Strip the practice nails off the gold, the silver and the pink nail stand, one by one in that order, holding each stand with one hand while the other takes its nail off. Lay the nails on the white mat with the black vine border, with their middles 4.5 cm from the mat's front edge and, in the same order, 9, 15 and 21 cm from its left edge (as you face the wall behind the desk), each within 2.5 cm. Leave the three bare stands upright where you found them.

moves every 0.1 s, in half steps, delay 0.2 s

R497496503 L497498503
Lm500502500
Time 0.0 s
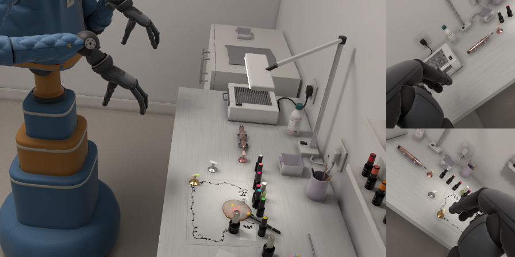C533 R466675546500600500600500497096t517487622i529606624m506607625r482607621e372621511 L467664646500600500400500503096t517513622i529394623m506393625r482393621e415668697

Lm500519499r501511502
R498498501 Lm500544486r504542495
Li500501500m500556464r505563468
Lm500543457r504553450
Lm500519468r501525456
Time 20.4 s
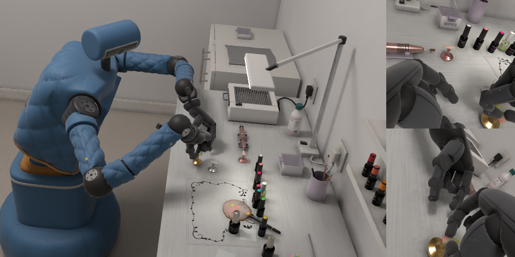C533 R529730563514599505560487579000t517534607i525555609m506545565r487541559e451724511 L531729582485566427403477500016t517476624i526431625m506456575r487460567e504706694

hold
hold
hold
L494506484e494492484
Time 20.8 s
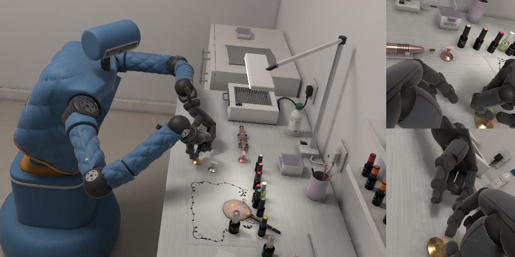C533 R529732565515599506560486579000t517534607i525554609m506545565r487541559e451724511 L531729582485566427403477500016t517476624i526431625m506456575r487460567e504706694

L490512467e490486467
L488514458e489494459
L492516462e489506459
L491514468
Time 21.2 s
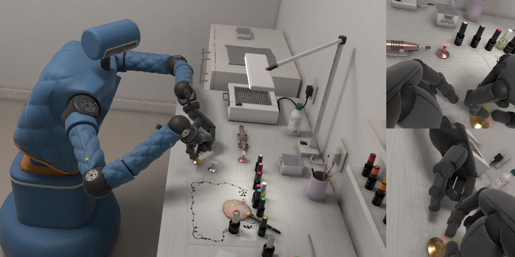C533 R529732565515599506560486579000t517534607i525554609m506545565r487541559e450724511 L530731578485566427403477500016t517476624i526431625m506456575r487460567e503704690

L491508471
L492504475
L493502482
L495500491
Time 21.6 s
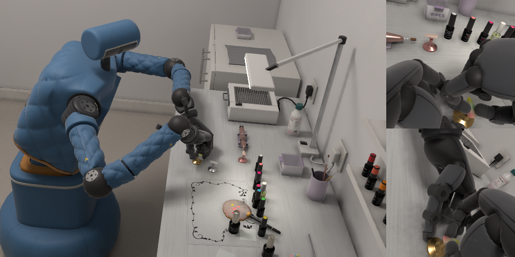C533 R529732565515599506560486579000t517534607i525554609m506545565r487541559e451724511 L529735570485566427403477500016t517476624i526431625m506456575r487460567e501705683

Lr500500499
hold
hold
Lt500494500i500504501
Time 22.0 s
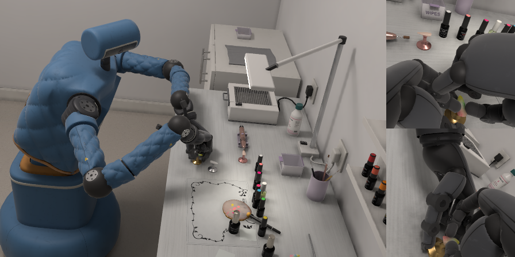C533 R529732565515599506560486579000t517534607i525554609m506545565r487541559e451724511 L528735567485566427403478500016t517477624i526431625m506456575r487460566e500705680

hold
Lt500494500i500505500
Lt500495500i499507500
Lt500495500i499507500
Lt500495500i500502500
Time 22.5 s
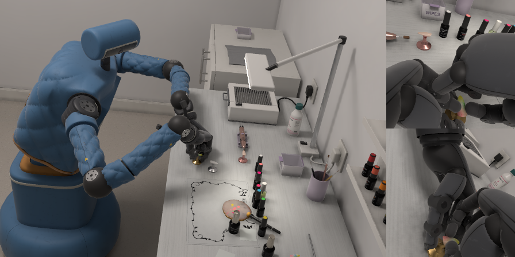C533 R529732565515599506560486579000t517534607i525554609m506545565r487541559e451724511 L528735567485567427403478500008t517471624i525436625m506456575r487460566e500705680

Lt500495500
Lt500495500r500500501
Rt502503500i500496497r500501499 Lt500498499i500505498
Lt500495498i499510498m500500498r500500499
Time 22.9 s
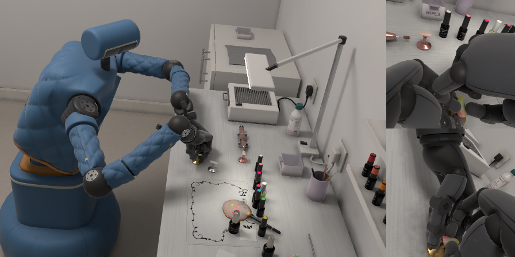C533 R529732565515599506560486579000t517534607i525554609m506545565r487541559e451724511 L528735567485566427403478500002t517466624i525437626m506456575r487460566e500705680

Lt501494497i499511497m500500497r500500497
Lt501493498i499511497
R497498500 Lm500500497r500500497
R498492501 Lm500500497r500500497
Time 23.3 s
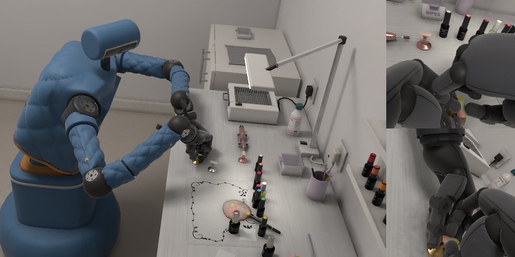C533 R529732565515599506560486579000t517534607i525555609m506545565r487542558e451724511 L528735567485567427403478500002t516466624i525438626m506456573r487460565e500705680

R498486501 Lm500500497r500500497
R498480501
R498476501 Lm500500497r500500497
R498478501 Lt501493498i499508497m500500497r500499498
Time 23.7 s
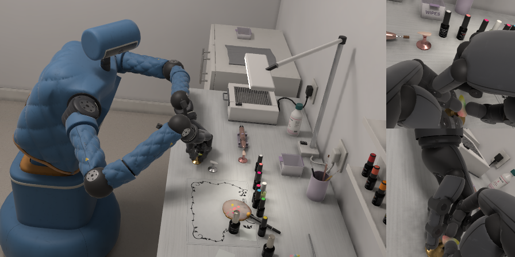C533 R529730565514599506560487579000t518534608i525554609m506545565r487542558e451724511 L528735567485566427403478500002t516466624i525439626m506456569r487460561e500705680

R498478501 Lt501494499i499507498
R498478501 Lt501495499m500500499r500499500
R497482503 Lm500500501r500500501
Lm500500502
